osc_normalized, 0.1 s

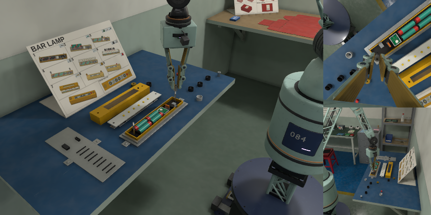R 297 -489 892, 0 0 -100, 70 -71 0, 15. Base. Camera 1061 3 1408, -66 -49 -58, -60 80 0

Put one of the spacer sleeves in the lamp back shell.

[0.003, 0.002, -0.015, 0.000, 0.000, 0.000, 0.92, 0.000, 0.000, 0.000]
